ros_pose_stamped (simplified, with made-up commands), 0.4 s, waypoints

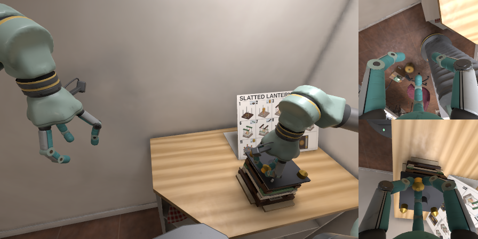R 287 -407 171, 1 1 -100, 87 -50 0, 19, tips 0 -18 146, 16 9 146, -15 8 146. L 450 108 316, 0 0 -100, 0 -100 0, 63, tips 0 40 147, 35 -20 147, -35 -20 147. Base. Camera 105 -34 604, 74 -29 -61, -36 -93 0
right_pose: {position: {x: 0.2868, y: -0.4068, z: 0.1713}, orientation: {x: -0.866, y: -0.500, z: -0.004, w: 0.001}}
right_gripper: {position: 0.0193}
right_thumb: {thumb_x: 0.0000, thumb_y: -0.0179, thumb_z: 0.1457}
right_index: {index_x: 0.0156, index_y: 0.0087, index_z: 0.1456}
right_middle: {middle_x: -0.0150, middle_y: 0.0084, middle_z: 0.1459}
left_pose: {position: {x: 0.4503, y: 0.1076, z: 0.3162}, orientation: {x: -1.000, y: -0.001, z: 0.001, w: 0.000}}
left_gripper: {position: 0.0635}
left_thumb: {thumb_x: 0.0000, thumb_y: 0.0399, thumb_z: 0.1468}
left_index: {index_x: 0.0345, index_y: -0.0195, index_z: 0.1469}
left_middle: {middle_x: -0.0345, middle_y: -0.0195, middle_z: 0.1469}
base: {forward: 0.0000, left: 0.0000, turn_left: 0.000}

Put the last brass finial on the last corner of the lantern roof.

right_pose: {position: {x: 0.2555, y: -0.4351, z: 0.1708}, orientation: {x: -0.867, y: -0.498, z: 0.000, w: -0.001}}
right_gripper: {position: 0.0044}
right_thumb: {thumb_x: 0.0000, thumb_y: -0.0120, thumb_z: 0.1430}
right_index: {index_x: 0.0079, index_y: 0.0042, index_z: 0.1423}
right_middle: {middle_x: -0.0073, middle_y: 0.0039, middle_z: 0.1426}
left_pose: {position: {x: 0.4508, y: 0.1080, z: 0.3159}, orientation: {x: -1.000, y: -0.001, z: 0.001, w: 0.000}}
left_gripper: {position: 0.0637}
left_thumb: {thumb_x: 0.0000, thumb_y: 0.0407, thumb_z: 0.1469}
left_index: {index_x: 0.0349, index_y: -0.0196, index_z: 0.1470}
left_middle: {middle_x: -0.0349, middle_y: -0.0196, middle_z: 0.1470}
base: {forward: -0.0001, left: 0.0000, turn_left: 0.000}
